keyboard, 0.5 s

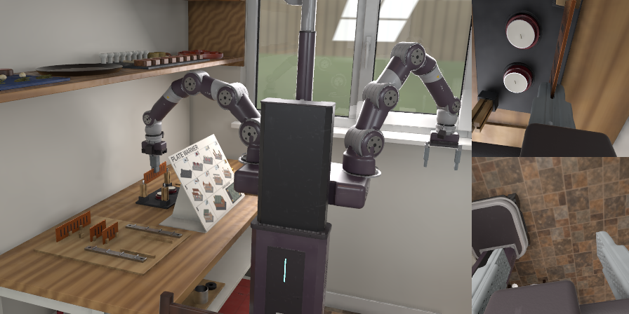R 768 481 1750, 0 100 0, 94 0 -34, 94. L -328 595 1996, 2 100 4, -93 1 37, 2. Base. Camera 717, 1 26 97, 100 -2 0

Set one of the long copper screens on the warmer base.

L> d1 f12 w3 k2 j1 x2
